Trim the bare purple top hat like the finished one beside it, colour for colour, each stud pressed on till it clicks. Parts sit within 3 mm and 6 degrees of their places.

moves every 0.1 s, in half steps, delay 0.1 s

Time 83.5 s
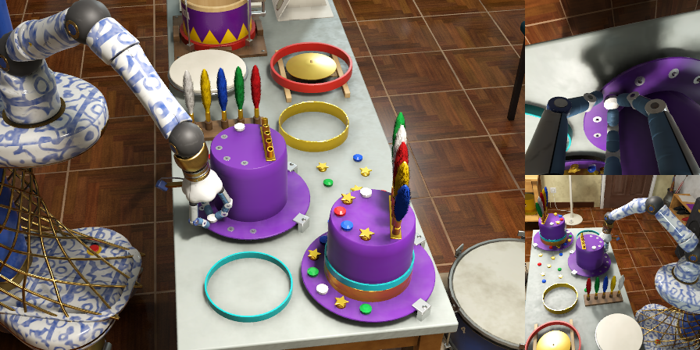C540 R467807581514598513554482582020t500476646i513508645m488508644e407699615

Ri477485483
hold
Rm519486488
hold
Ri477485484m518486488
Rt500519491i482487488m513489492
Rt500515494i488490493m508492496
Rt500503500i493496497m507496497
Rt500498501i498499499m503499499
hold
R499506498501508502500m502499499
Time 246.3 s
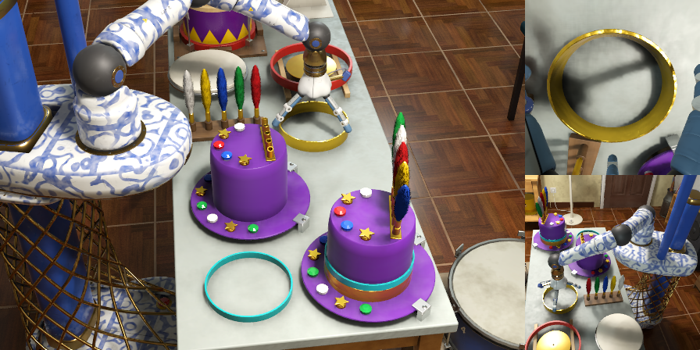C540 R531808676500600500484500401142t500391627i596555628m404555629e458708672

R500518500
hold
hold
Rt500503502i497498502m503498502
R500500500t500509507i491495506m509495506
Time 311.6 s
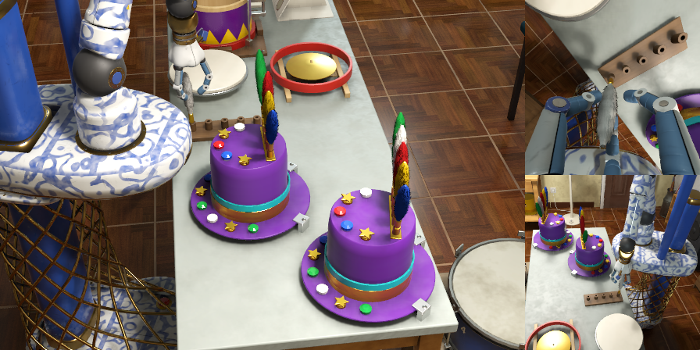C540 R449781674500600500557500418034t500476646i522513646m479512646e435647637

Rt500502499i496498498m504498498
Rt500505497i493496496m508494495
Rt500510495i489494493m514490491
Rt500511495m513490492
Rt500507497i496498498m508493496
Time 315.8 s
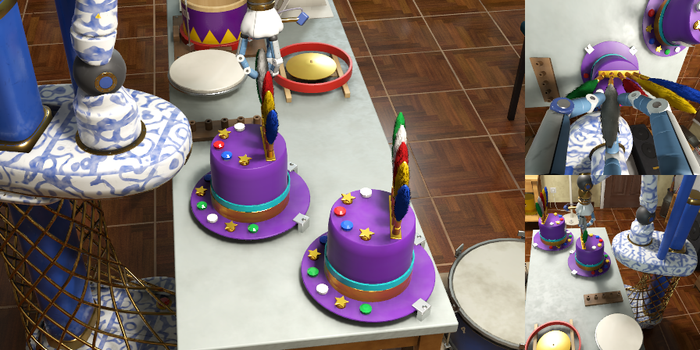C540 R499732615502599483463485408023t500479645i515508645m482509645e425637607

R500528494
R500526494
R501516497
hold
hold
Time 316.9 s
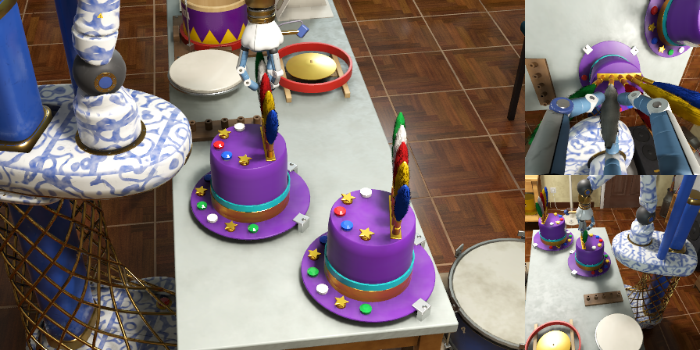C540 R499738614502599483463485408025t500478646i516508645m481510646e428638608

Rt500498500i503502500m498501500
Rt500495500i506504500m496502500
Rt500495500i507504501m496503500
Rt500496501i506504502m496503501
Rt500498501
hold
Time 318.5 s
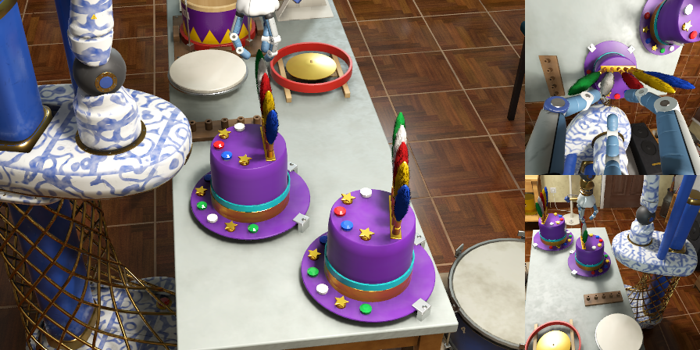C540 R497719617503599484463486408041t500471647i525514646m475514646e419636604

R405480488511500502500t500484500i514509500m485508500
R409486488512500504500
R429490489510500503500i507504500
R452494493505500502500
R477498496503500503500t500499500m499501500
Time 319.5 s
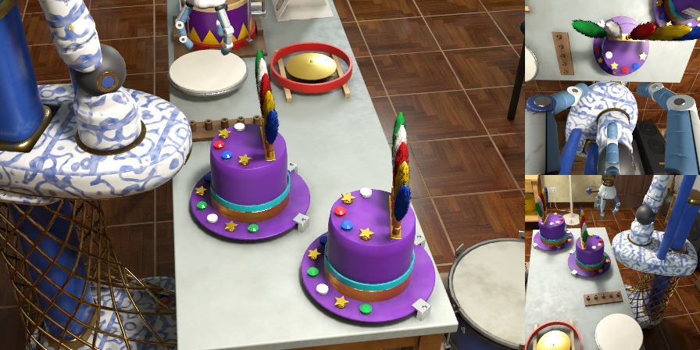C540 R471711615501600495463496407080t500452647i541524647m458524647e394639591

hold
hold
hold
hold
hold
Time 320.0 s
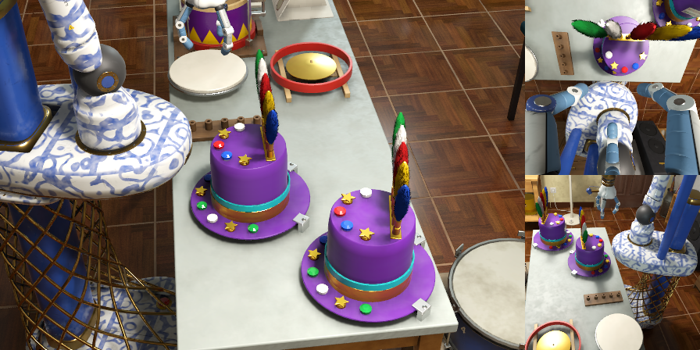C540 R471711615501600495463496407080t500452647i541524647m458524647e395639591

hold
hold
hold
hold
hold
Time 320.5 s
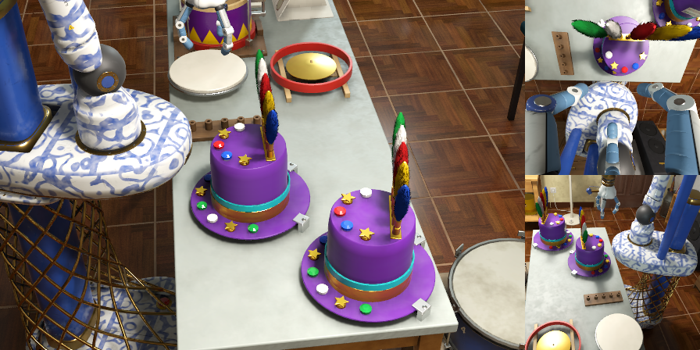C540 R471711615501600495463496407080t500452647i541524647m458524647e395639591

done
